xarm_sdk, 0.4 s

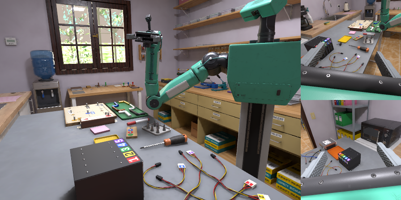R 470 -483 436, 97 22 -11, 23 -96 14, 110. L 650 79 287, -12 -98 -12, -95 15 -26, 110. Camera 1181 -60 347, -86 -47 -22, -47 88 -2
right.set_servo_cartesian([469.7, -483.2, 436.0, 128.3, -79.7, 64.9])
right.set_gripper_position(850)
left.set_servo_cartesian([650.2, 79.3, 287.1, -114.9, -73.2, -163.3])
left.set_gripper_position(850)

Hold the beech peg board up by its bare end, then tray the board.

right.set_servo_cartesian([468.3, -488.4, 417.3, 136.7, -78.1, 57.2])
right.set_gripper_position(572)
left.set_servo_cartesian([638.8, 57.4, 279.3, -119.1, -73.2, -158.8])
left.set_gripper_position(541)
